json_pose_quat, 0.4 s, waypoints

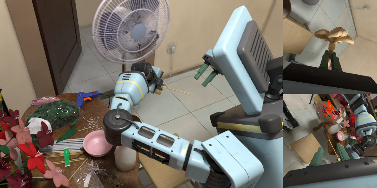R 475 20 332, -11 75 -65, 34 64 69, 45. L 637 107 204, 14 -63 -77, 40 -67 62, 11. Camera -133 671 1011, 64 -38 -67, -48 -88 4
{"right": {"position": [0.475, 0.020, 0.332], "rotation": [0.123, -0.133, -0.898, -0.402], "gripper": 0.045}, "left": {"position": [0.637, 0.107, 0.204], "rotation": [0.342, 0.914, 0.219, -0.003], "gripper": 0.011}}

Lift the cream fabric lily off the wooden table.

{"right": {"position": [0.473, 0.025, 0.327], "rotation": [0.081, -0.072, -0.912, -0.395]}, "left": {"position": [0.633, 0.098, 0.210], "rotation": [0.359, 0.908, 0.214, -0.014], "gripper": 0.009}}
